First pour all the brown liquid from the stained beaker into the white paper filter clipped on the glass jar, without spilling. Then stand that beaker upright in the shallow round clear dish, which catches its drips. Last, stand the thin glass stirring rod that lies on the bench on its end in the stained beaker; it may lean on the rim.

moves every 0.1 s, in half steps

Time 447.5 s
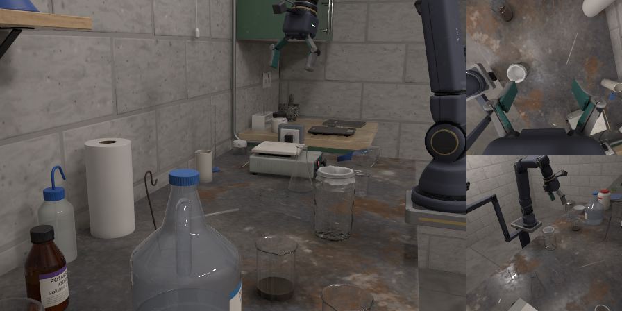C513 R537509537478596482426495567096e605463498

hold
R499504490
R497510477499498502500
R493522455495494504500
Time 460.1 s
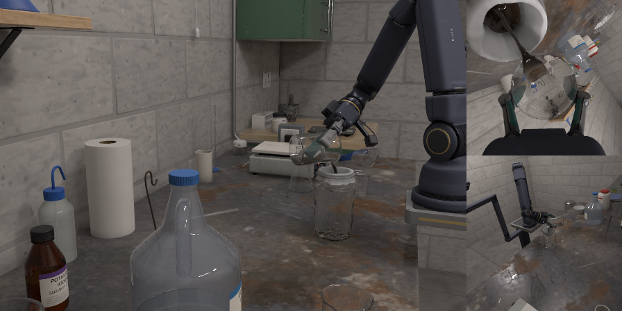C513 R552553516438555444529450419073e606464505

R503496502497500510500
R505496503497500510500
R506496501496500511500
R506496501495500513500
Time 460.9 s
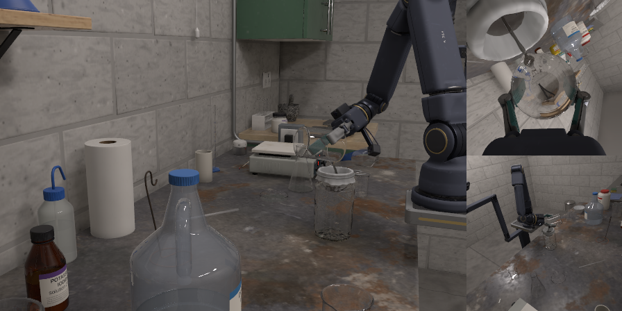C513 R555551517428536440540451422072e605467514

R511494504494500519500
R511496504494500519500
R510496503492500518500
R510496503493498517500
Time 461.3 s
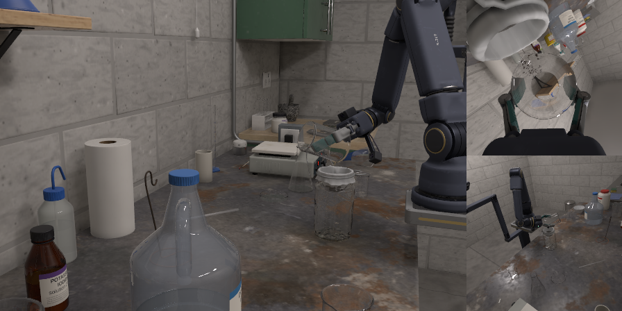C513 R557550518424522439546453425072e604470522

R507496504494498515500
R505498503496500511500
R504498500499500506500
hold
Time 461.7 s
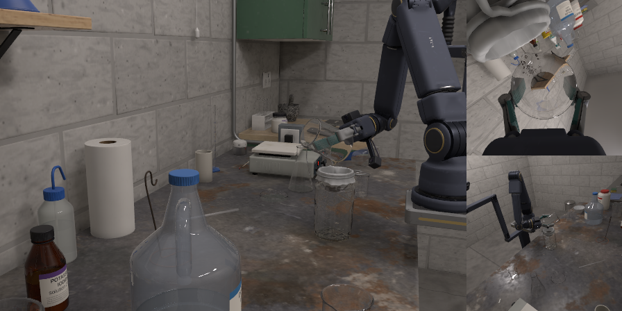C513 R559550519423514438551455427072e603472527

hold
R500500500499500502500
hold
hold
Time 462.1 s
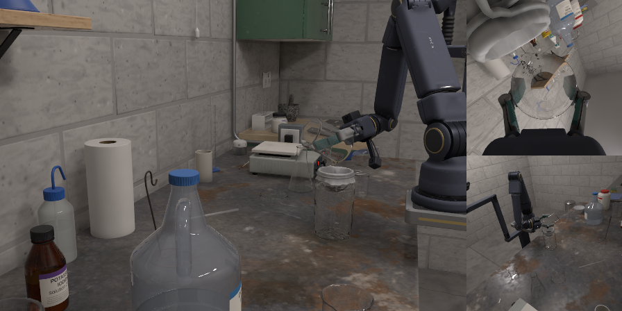C513 R559550519423513438551455427072e603473527

hold
hold
hold
hold
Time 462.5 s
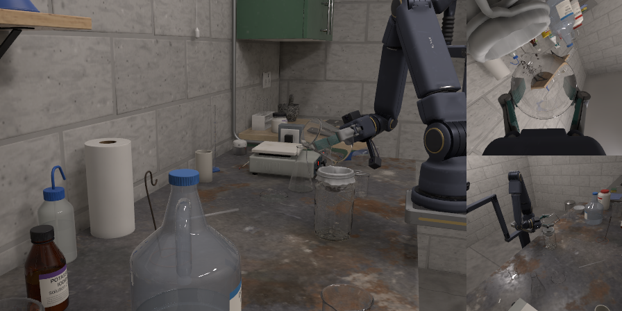C513 R559550519423513438551455427072e603473527

hold
hold
hold
hold
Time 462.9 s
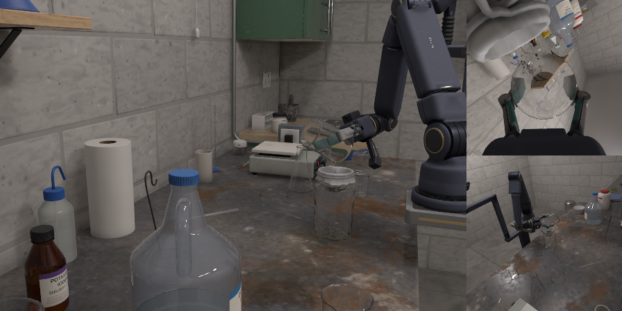C513 R559550519423513438551455427072e603473527

hold
hold
hold
hold
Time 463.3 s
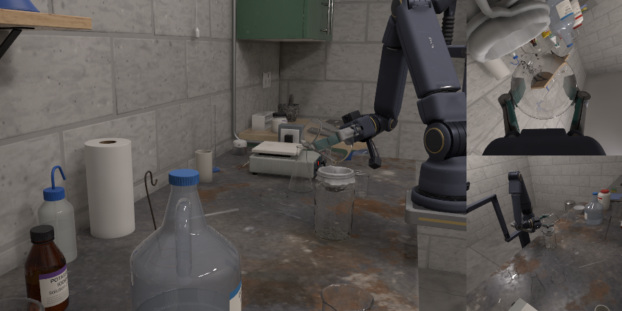C513 R559550519423513438551455427072e603473527

hold
hold
hold
hold
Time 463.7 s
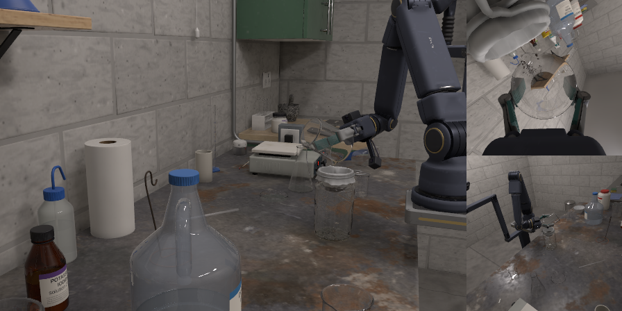C513 R559550519423513438551455427072e603473527

hold
hold
hold
hold
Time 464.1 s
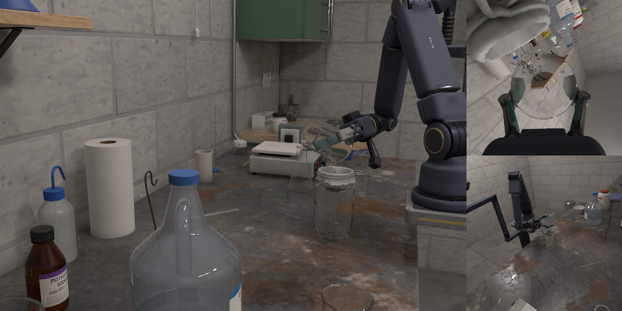C513 R559550519423513438551455427072e603473527

hold
hold
hold
hold
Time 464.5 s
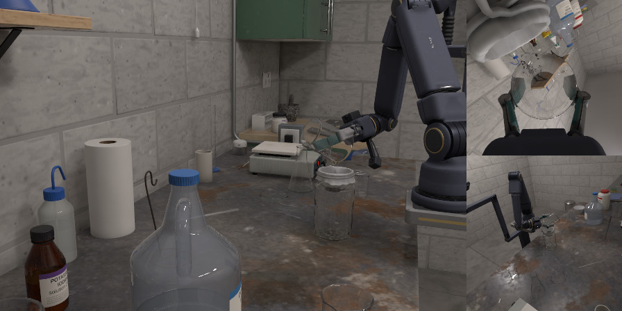C513 R559550519423513438551455427072e603473527

hold
hold
R497500501503500495500
R494502499504500489500
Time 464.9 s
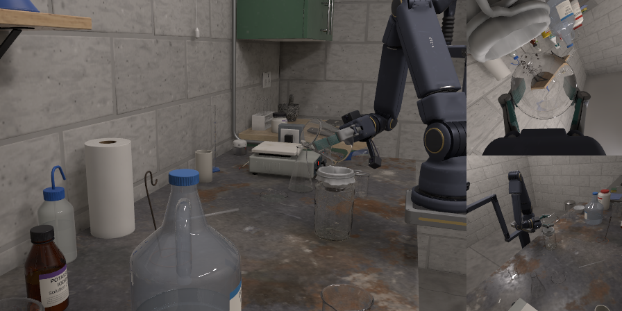C513 R559550519423514438551455427072e603472526

R489506496506500481500
R485508494509502475500
R483508493512502470500
R482508492512500466500
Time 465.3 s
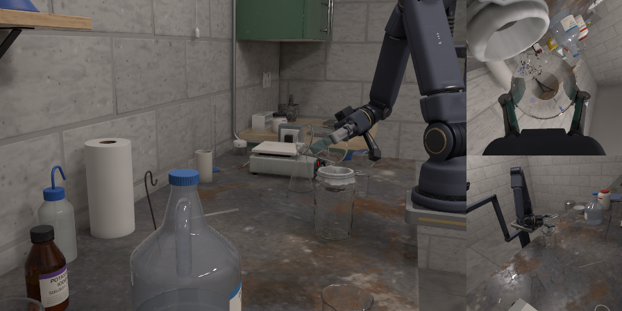C513 R555551517427533440541451423072e604467516

R482510495512500466500
R484510496512500466500
R485510494512502466500
R485510494511506467500
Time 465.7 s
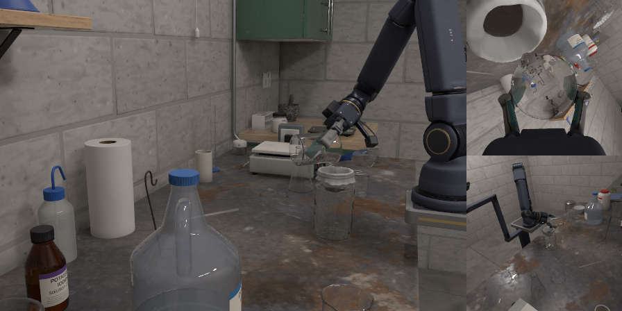C513 R551554516440557445527450418072e606464504

R487506499508514473500
R487500502508520477500
R489498503506526481500
R491498504504530481500
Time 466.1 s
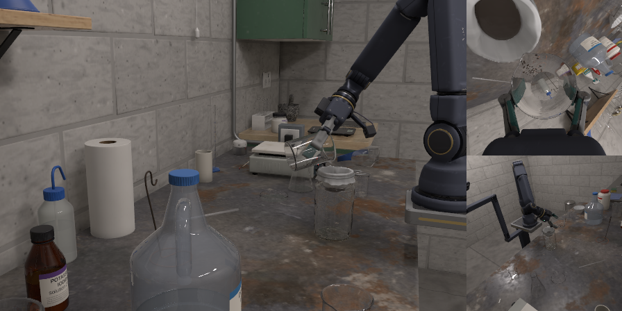C513 R548554516445572457505452413072e610462496

R490498506501532482500
R490496510500534484500
R490498513500534484500
R489498515498532483500
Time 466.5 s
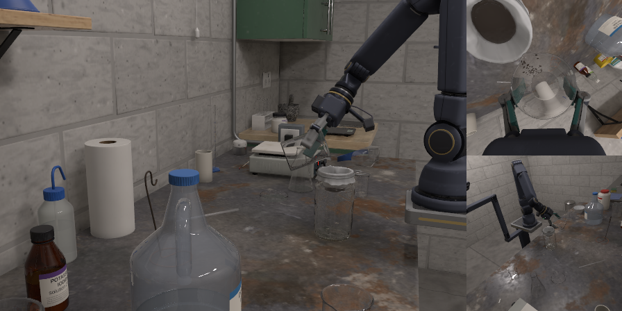C513 R546554518446579472476453415072e614462490

R490498517498532483500
R492500518496532482500
R493502521495532484500
R492502523494534483500
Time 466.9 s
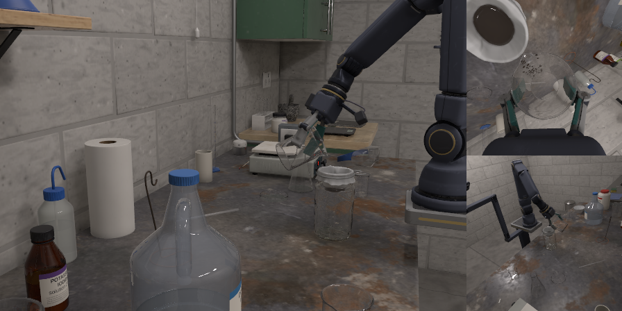C513 R544554522451585481453456424072e614462490

R493502526494534483500
R493502526493532484500
R493504528492532486500
R492504530490534485500
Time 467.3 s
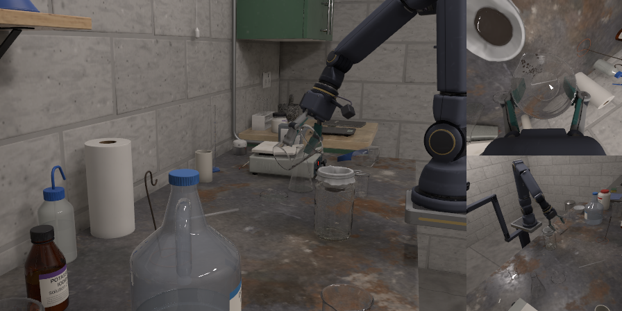C513 R542555528459591488428460444072e611462493

R494504531490534485500
R494506531489532487500
R493506533488532489500
R493506533486534488500
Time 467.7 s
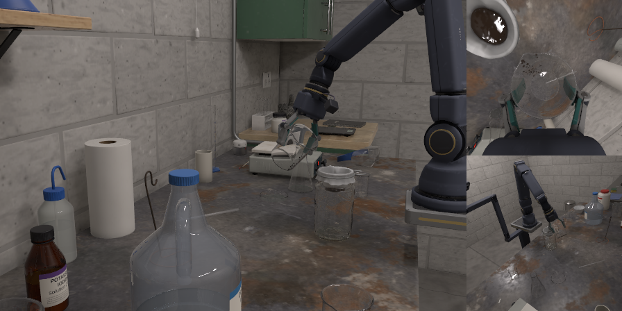C513 R541556536467594490412465468072e606463498

R495506534485534489500
R494508536487532490500
R494508536486532492500
R494508536484532491500
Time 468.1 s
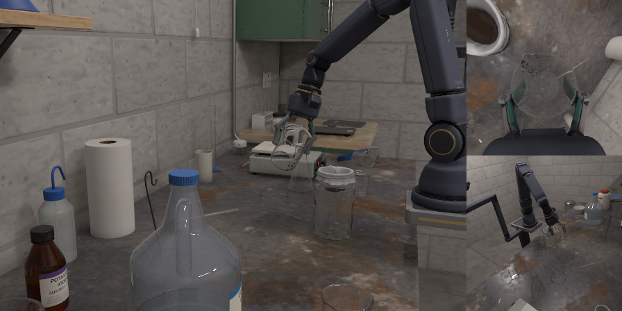C513 R539558543471595487405470495072e600465505

R495510538483534493500
R495510538484534496500
R495510538484532496500
R495510538484532496500
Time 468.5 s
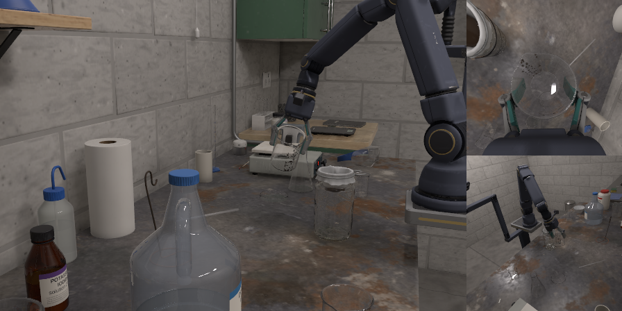C513 R538560551472594482405476520072e594468512

R496510537483532497500
R496510537482532499500
R495512538483532502500
R495512538483534502500
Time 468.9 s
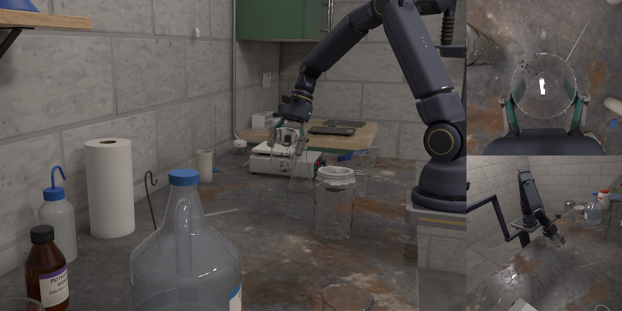C513 R537563561468592476415483549072e590473520

R496512537483534502500
R496514537482532504500
R494514536484532505500
R495514534484532505500
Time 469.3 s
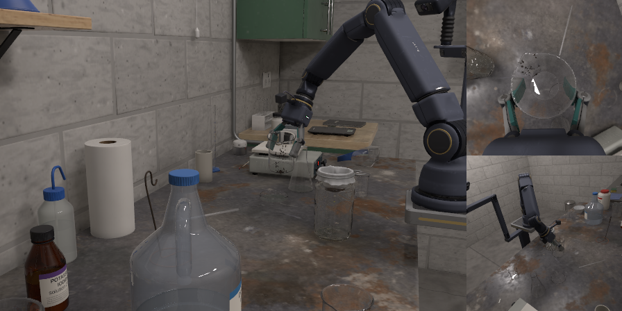C513 R536566568461588473428489569072e588477528

R497514535484532507500e507518533
R497514535486534508500
R495514534486534508500
R496514532487534507500
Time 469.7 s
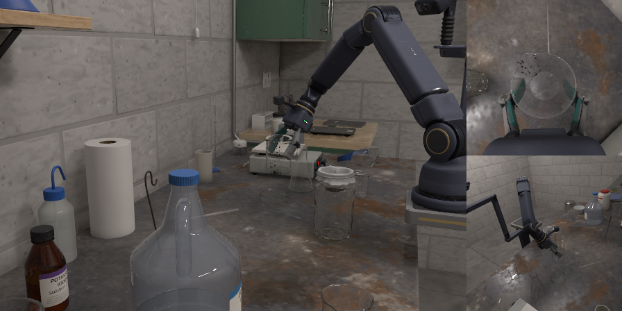C513 R535570576448581475452496588072e589481534

R498516533490534506500
R498520533495536504500
R498524533499534502500
R498530536500530500500
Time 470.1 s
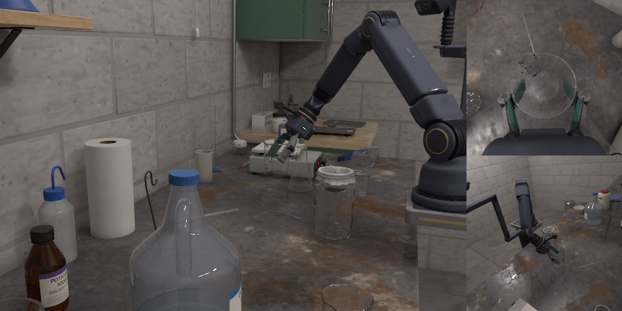C513 R534573583440579484474500597072e590483537

R497538537500524500500
R498544536500516500500
R499538527502508501500
R498528515
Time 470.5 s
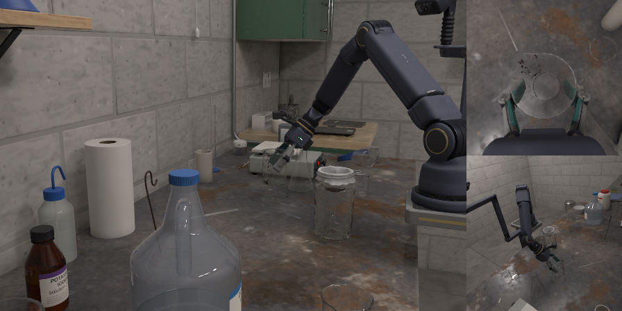C513 R534582591439579493489500599072e588489542

R499514506
hold
hold
hold
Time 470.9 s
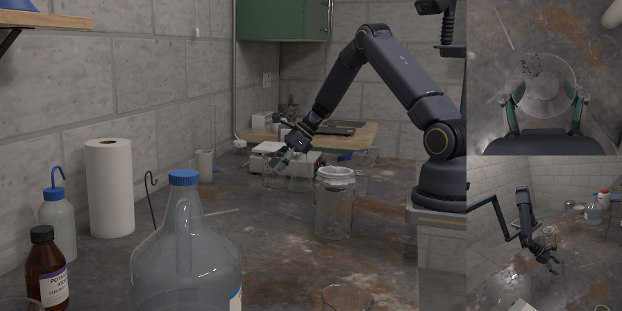C513 R533585592438578494490499599072e588490543

R500500500498500499500
hold
hold
hold
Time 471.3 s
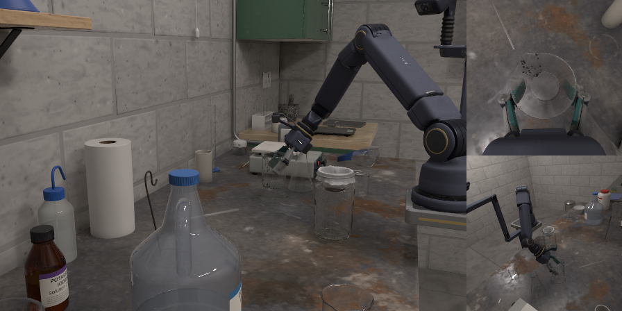C513 R533585592439579494490500599072e588491543

hold
hold
hold
hold
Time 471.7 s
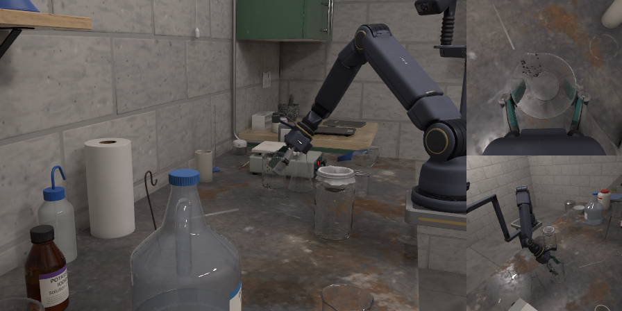C513 R533585592439579494490500599072e588490543

hold
hold
hold
hold
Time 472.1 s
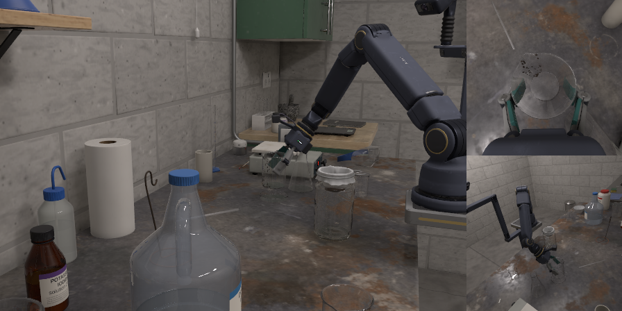C513 R533585592439579494490500599072e588490543

hold
hold
hold
hold
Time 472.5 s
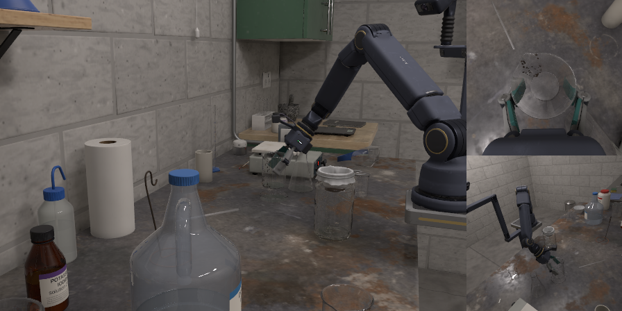C513 R533585592439579494490500599072e588490543

hold
hold
hold
hold
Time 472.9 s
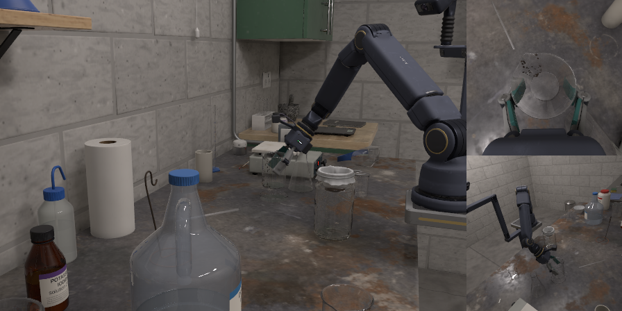C513 R533585592439579494490500599072e588490543

hold
hold
hold
hold
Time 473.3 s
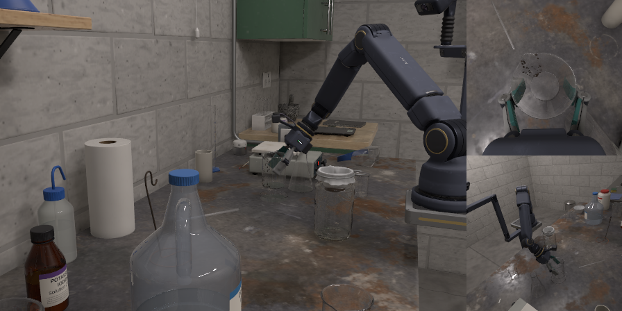C513 R533585592439579494490500599072e588490543

hold
hold
hold
hold
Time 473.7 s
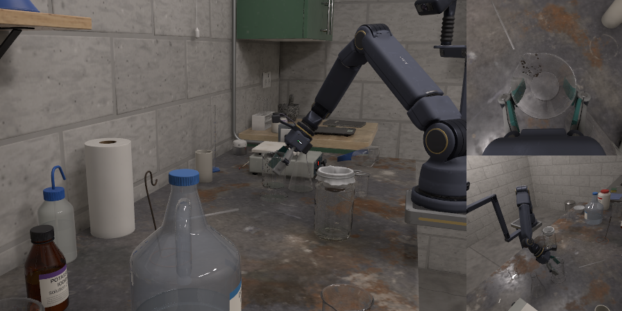C513 R533585592439579494490500599072e588490543

hold
hold
hold
hold
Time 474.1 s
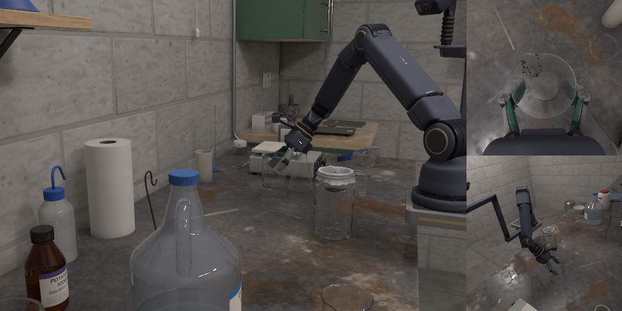C513 R533585592439579494490500599072e588490543

hold
hold
hold
hold
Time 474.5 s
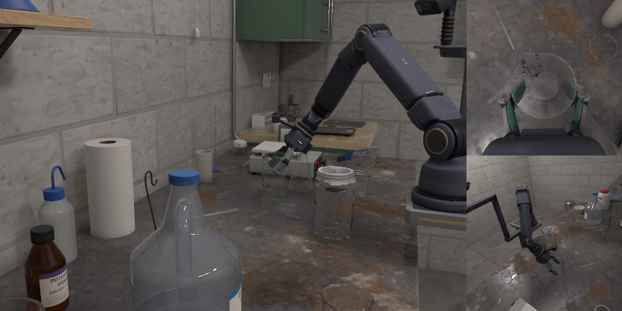C513 R533585592439579494490500599072e588490543

hold
hold
hold
hold
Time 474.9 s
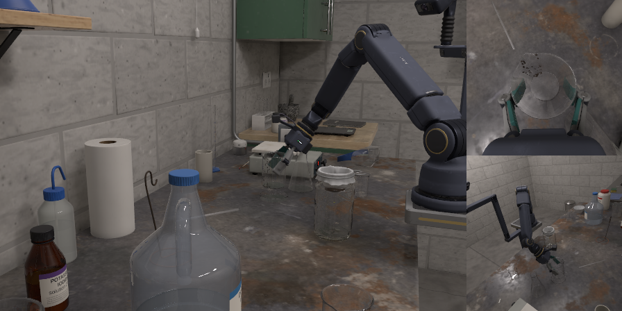C513 R533585592439579494490500599072e588490543

hold
hold
hold
hold
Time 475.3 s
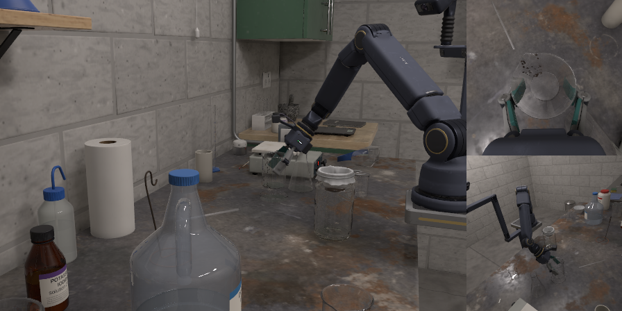C513 R533585592439579494490500599072e588490543

hold
hold
hold
hold
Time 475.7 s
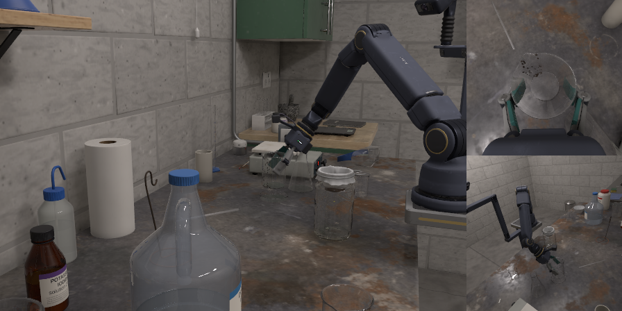C513 R533585592439579494490500599072e588490543

hold
hold
hold
hold
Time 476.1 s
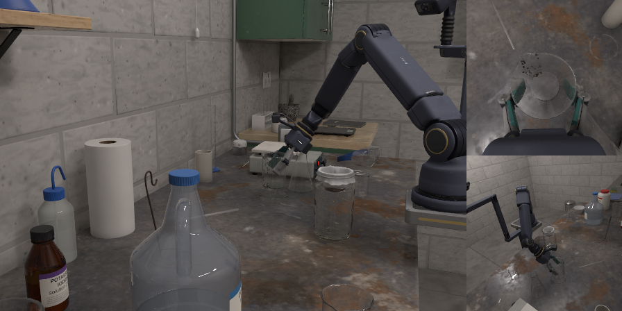C513 R533585592439579494490500599072e588490543

hold
hold
hold
hold
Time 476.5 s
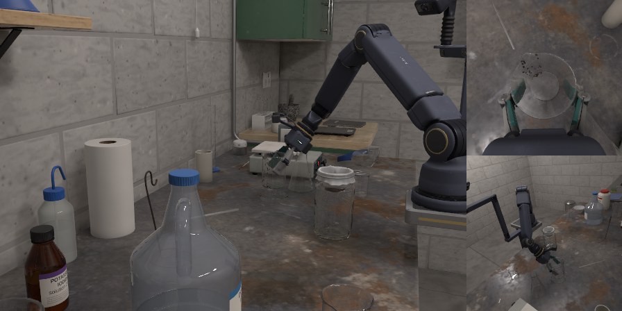C513 R533585592439579494490500599072e588490543

hold
hold
hold
hold
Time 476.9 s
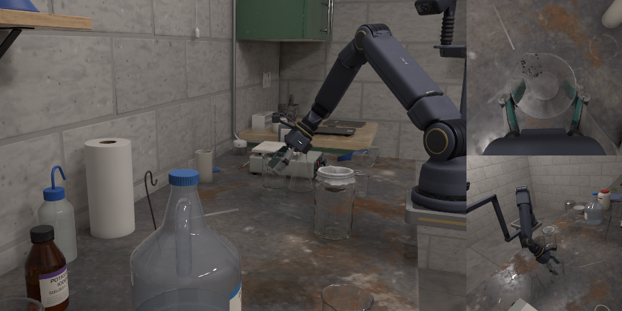C513 R533585592439579494490500599072e588490543

hold
hold
hold
hold
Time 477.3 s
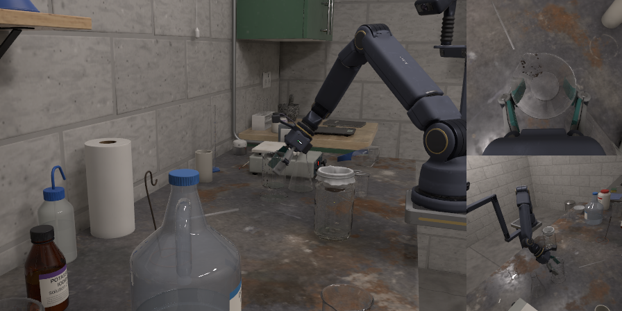C513 R533585592439579494490500599072e588490543

hold
hold
hold
hold
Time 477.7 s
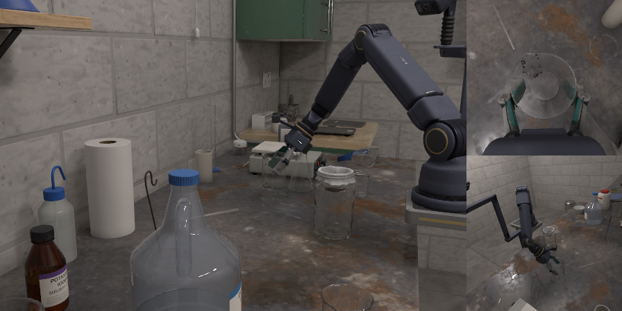C513 R533585592439579494490500599072e588490543

hold
hold
hold
hold
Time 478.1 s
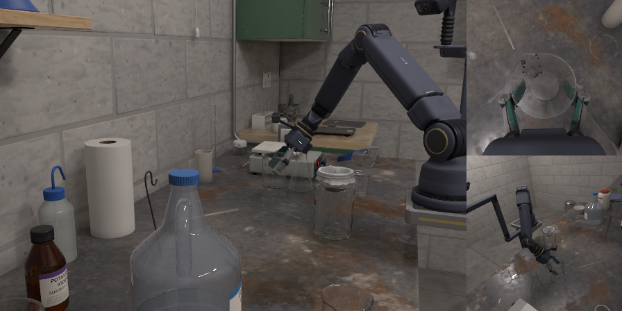C513 R533585592439579494490500599072e588490543

hold
hold
hold
hold
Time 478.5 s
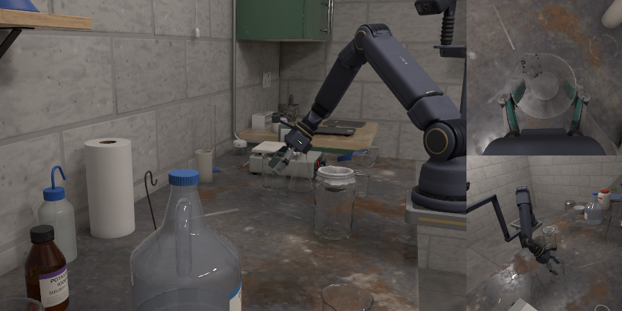C513 R533585592439579494490500599072e588490543

hold
hold
hold
hold
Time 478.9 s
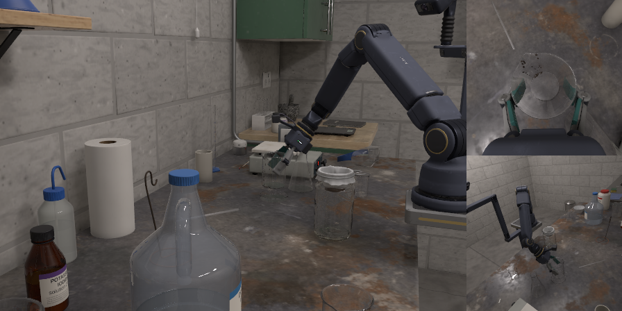C513 R533585592439579494490500599072e588490543

hold
R500504500
R500510500
R500518500
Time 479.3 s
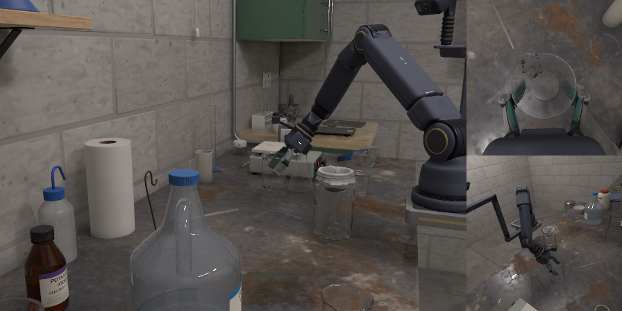C513 R533586592439579494490500599072e587491544

R500526500
R500530500
R500528500
R501524498
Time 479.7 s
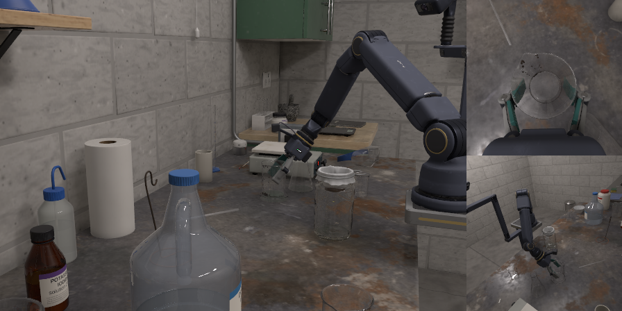C513 R533593592439579493490500599072e587495547

R500516500
R500510500
R500506500500500500524
hold
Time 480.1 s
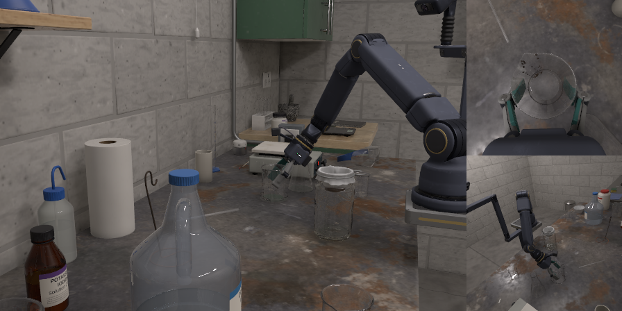C513 R533595592439579494490500599072e587496548

hold
hold
hold
hold
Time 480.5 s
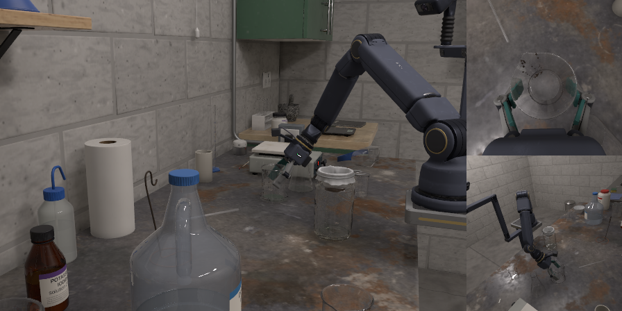C513 R533595592439579494490500599084e587496548

hold
hold
hold
hold
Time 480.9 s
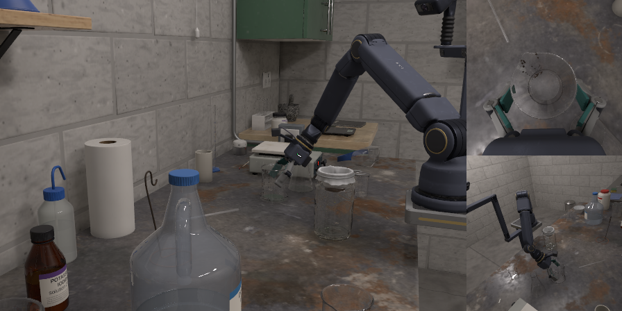C513 R533595592439579494490500599096e587496548

hold
hold
hold
hold
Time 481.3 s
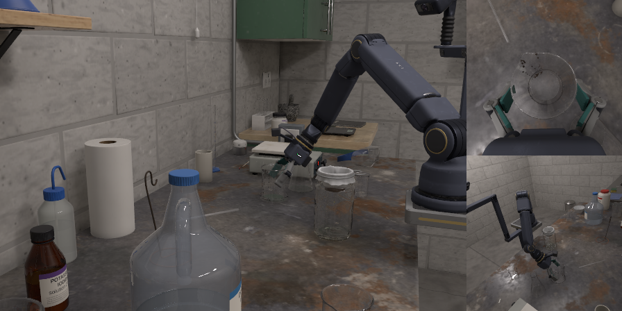C513 R533595592439579494490500599096e587496548

hold
hold
hold
hold
